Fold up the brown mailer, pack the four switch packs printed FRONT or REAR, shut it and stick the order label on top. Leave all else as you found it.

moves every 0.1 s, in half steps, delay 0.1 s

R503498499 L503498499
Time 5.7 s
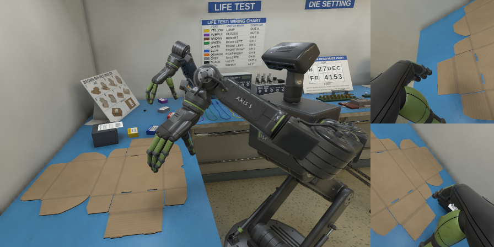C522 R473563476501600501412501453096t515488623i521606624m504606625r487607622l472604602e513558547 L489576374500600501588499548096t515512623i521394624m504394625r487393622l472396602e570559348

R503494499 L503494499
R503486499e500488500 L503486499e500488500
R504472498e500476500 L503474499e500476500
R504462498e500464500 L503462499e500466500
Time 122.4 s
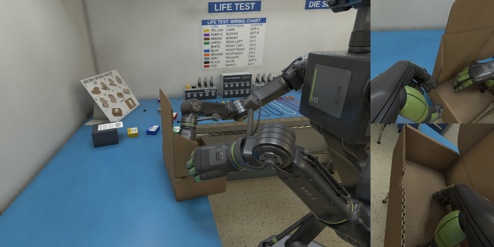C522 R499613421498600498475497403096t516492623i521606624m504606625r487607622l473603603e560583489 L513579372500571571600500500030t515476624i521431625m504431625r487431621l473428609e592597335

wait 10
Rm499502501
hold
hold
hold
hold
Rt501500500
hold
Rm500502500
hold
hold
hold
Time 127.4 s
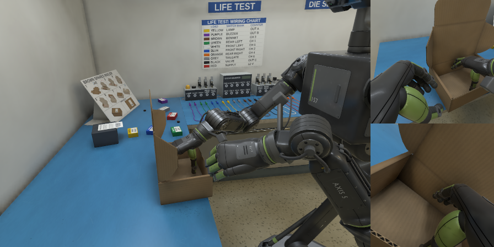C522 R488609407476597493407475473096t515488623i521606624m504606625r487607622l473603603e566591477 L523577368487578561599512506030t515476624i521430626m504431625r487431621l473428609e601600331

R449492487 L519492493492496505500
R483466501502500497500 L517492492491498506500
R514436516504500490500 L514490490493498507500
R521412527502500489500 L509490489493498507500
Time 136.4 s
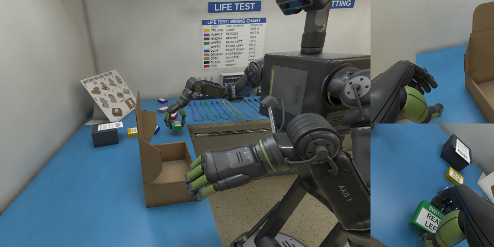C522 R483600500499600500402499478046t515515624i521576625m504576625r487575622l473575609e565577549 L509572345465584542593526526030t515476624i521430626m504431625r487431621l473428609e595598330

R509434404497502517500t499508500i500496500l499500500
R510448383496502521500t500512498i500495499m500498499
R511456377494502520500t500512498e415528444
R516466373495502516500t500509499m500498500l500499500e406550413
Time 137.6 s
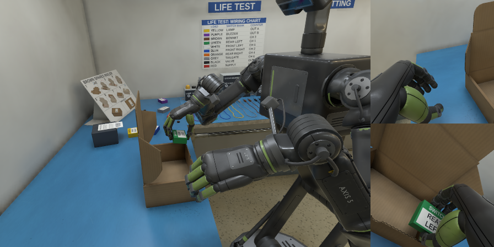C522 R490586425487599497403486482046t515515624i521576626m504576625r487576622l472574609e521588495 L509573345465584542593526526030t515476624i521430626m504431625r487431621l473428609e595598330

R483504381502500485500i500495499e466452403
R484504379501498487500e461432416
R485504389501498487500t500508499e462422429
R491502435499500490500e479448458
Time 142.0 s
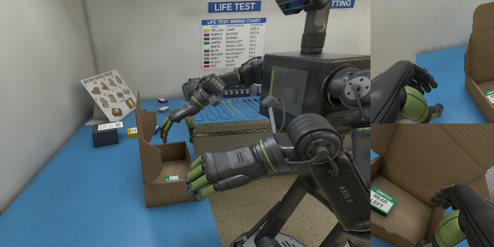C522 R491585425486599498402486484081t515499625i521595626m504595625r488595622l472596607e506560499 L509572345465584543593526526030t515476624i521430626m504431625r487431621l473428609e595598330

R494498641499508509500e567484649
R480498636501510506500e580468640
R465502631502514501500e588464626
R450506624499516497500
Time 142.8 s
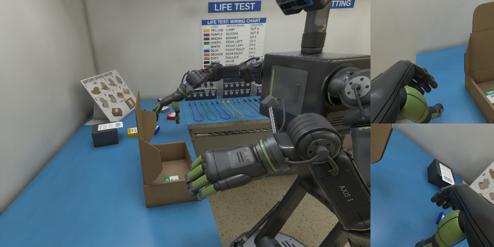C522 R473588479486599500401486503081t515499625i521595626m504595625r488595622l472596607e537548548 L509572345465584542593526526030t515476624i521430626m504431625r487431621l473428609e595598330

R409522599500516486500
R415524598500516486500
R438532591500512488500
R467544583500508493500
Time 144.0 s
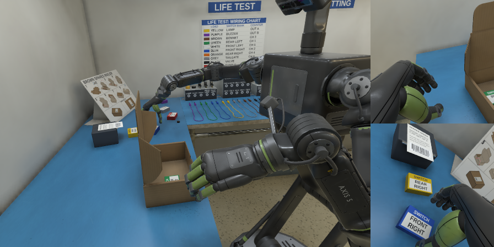C522 R451602510500600500401500517071t515503625i521590626m504589626r488588622l473591609e540547550 L509572345465584542593526526030t515476624i521430626m504431625r487431621l473428609e595598330

R502536489t500508500i500490500m500490500r500494500l500495500
R502536497t500508500i500491500m500495500r500495500l500496500
R503536499t500508500i500496500m500495500r500495500l500496500
R503528499t500499499i500498499l500496500e495502497
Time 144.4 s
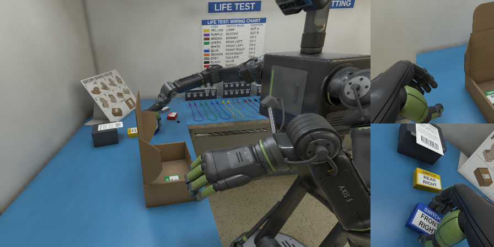C522 R451610508500600500401500517049t515513625i521578626m504578626r488579622l473582609e538550548 L509572345465584542593526526030t515476624i521430626m504431625r487431621l473428609e595598330

R503512499t500504499i500495499m500495499r500492500l500491500
R503500499t501511499i500492499m500494499
Rt501516498i500491499
Ri500493499m500496499r500498499
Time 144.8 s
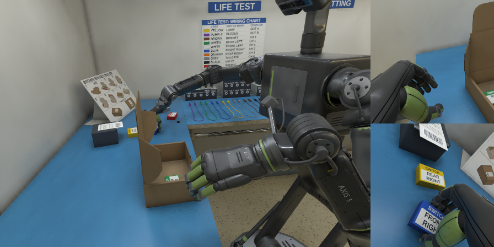C522 R452613509500600500401500517046t515514625i521575625m504575625r488574622l473573609e538550548 L509572345465584542593526526030t515476624i521430626m504431625r487431621l473428609e595598330

Rt500517497i500490499m500493499r500497499l500496500
Rt500515498i500491499l499500500
Rt499512498i500493499m500494499r500499500
R503488499t499509499i500495499m500496499l500500499
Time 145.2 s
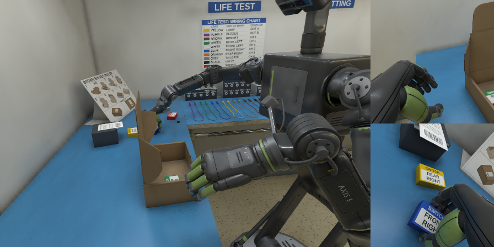C522 R452613508500600500401500517044t516514624i521574625m504573625r488573622l472573609e538550548 L509572345465584542593526526030t515476624i521430626m504431625r487431621l473428609e595598330

R503470499t499507499i500496499m500497499l500499500
R504444498t499505500i500497500m500498500
R508420491t499504500i500498500
R525416471500496504500
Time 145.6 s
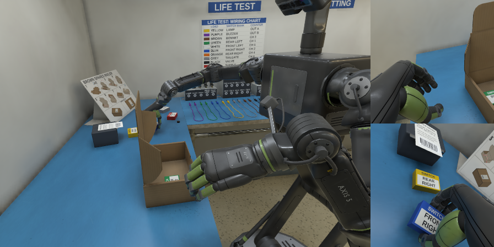C522 R452605508500600500402500517046t515513624i521574625m504574626r488573622l472572609e539549549 L509572345465584542593526526030t515476624i521430626m504431625r487431621l473428609e595598330

R551434438501490510500t499504500
R570454414501488513500
R579466405501486513500t499504500
R580470404501486513500
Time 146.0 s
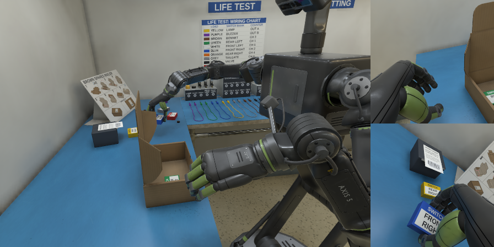C522 R463592494492600500401492510047t515512625i521574625m504573626r488573622l472572609e541546551 L509572345465584542593526526030t515476624i521430626m504431625r487431621l473428609e595598330

R581472402501486513500
R578472398501484513500t500505500
R574476398500484512500e450526459
R565482392499486509500e432536438
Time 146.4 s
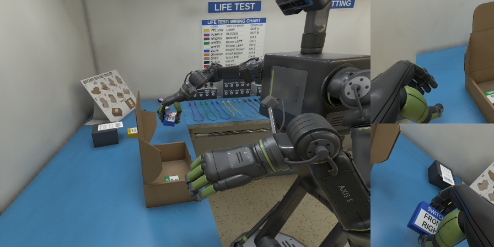C522 R479587473482598500402482499047t515512625i521574625m504573626r488573622l472572609e537549548 L509572345465584542593526526030t515476624i521430626m504431625r487431621l473428609e595598330

R555488386500486504500e418542416
R540494381501486498500e413542393
R526498377502486494500e419536378
R506502378502488489500e433526377
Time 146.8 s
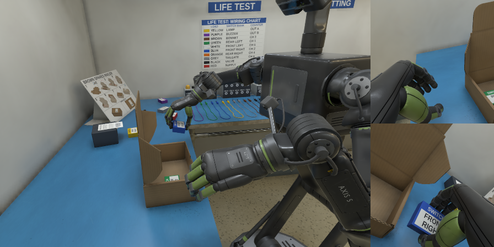C522 R489585448480598498403480489047t515512625i521574625m504573626r488573622l472572609e520557530 L509572345465584542593526526030t515476624i521430626m504431625r487431621l473428609e595598330

R486506383502492482500e446514379
R470506386502494478500
R460506387502494478500
R466506415502496482500
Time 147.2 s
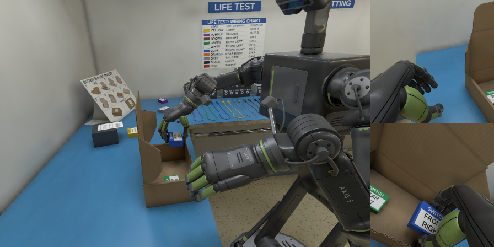C522 R486587422494600500402494483047t515512625i521574625m504573626r488573622l472572609e508561504 L509572345465584542593526526030t515476624i521430626m504431625r487431621l473428609e595598330

R484502462t499504499
hold
hold
Rt500506500
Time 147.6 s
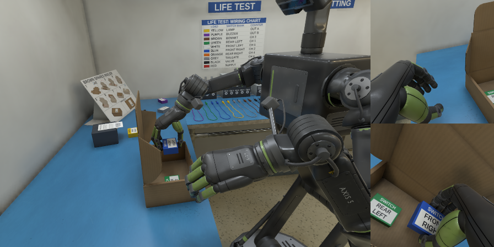C522 R482587414500600500402500482047t515512624i521574625m504573626r488573622l472572609e505560492 L509572345465584543593526526030t515476624i521430626m504431625r487431621l473428609e595598330

Rt500507500
hold
R500498500t500505500r500499500
Ri500499500
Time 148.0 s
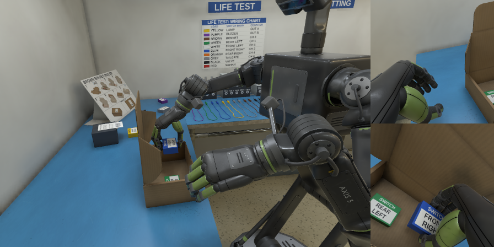C522 R482587414500600500402500482046t515512624i521574625m504573626r488573622l472572609e505560493 L509573345465584542593526526030t515476624i521430626m504431625r487431621l473428609e595598330

R501498503t499504500
R501498503r500498500
hold
R502504501
R499534502
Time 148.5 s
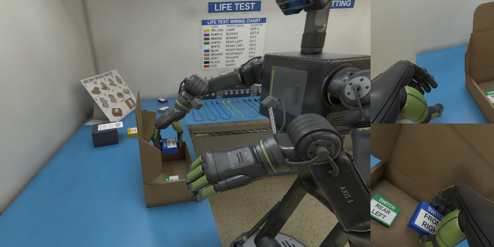C522 R482588414500600500402500482047t515512625i521574626m504573626r488573622l472572609e505560493 L509572345465584542593526526030t515476624i521430626m504431625r487431621l473428609e595598330

R499568502
R499588502e516538512
R501586503t500505500e515534510
R501568503
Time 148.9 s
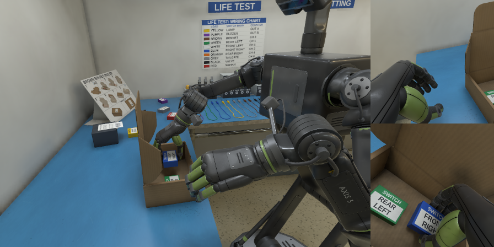C522 R481603414500600500402500482047t515512625i521574626m504573626r488573622l472572609e508566494 L509572345465584542593526526030t515476624i521430626m504431625r487431621l473428609e595598330

R502548501
R503524502
R503506502t499504500
hold
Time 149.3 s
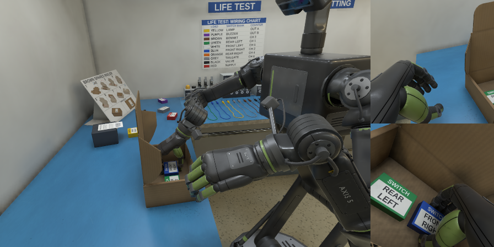C522 R482612414500600500402500482047t515512625i521574626m504573626r488573622l472572609e510571495 L509572345465584542593526526030t515476624i521430626m504431625r487431621l473428609e595598330

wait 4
R503496502
hold
R501496503
hold
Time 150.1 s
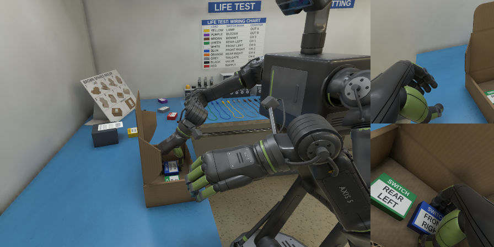C522 R482611414500600500402500482047t515512625i521574626m504573626r488573622l472572609e510571495 L509572345465584542593526526030t515476624i521430626m504431625r487431621l473428609e595598330

Rt500503500
R502500501t500501500i500499500m500499500r500499500
R502502501t500499500i500501500m500501500r500501500l500501500
Rt500497500i500504500m500504500r500504500l500504500
R503496502t500495500i500506500m500506500r500506500l500506500
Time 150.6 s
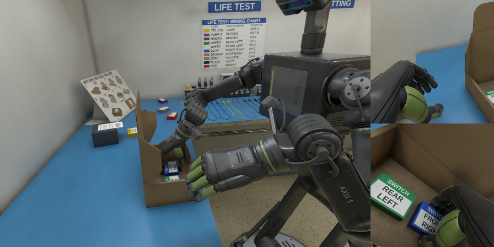C522 R482612414500600500402500482049t515510625i521574626m504574626r488573622l472573609e510571495 L509572345465584542593526526030t515476624i521430626m504431625r487431621l473428609e595598330

R502472501t500485500i500518500m500518500r500519500l500518499
R501444503t500478498i500527499m500523501r500525501l499525495
R503426502i500524498m500524499r500521500l501520494
R507420504t500492498m500516499r500513499l500513494e483460494
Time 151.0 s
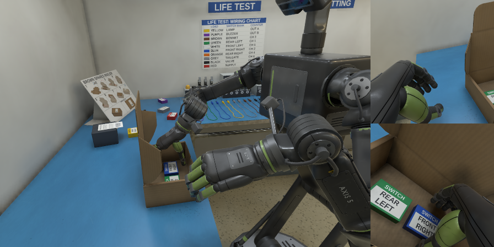C522 R482604414500600500402500482090t515492624i521599626m503595627r487596623l472595607e509569495 L509572345465584542593526526030t515476624i521430626m504431625r487431621l473428609e595598330

R515412517499502502500r500508498
R523412538500506507500r500505499
R536440577499512516500
R542474609497518524500
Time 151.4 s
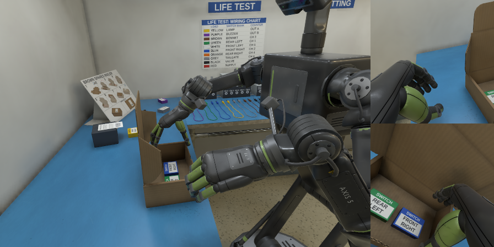C522 R486586422493600500401493486096t515488623i521606624m503607626r487607622l472604602e507561500 L509573345465584543593526526030t515476624i521430626m504431625r487431621l473428609e595598330

R535494624498526522500e530502595
R520498619499532516500e531496586
R502500605501536510500e529494570
R487500591501538506500e523480557
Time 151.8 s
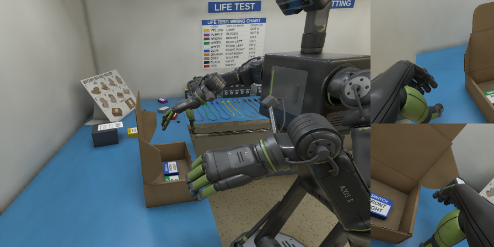C522 R490585444481598501402481505096t515488623i521606624m503607626r487607622l472604602e512561514 L509572345465584542593526526030t515476624i521430626m504431625r487431621l473428609e595598330

R478500580502538501500e516464550
R469500575501538498500e514462542
R460500572499538497500e515472536
R450498568497538498500
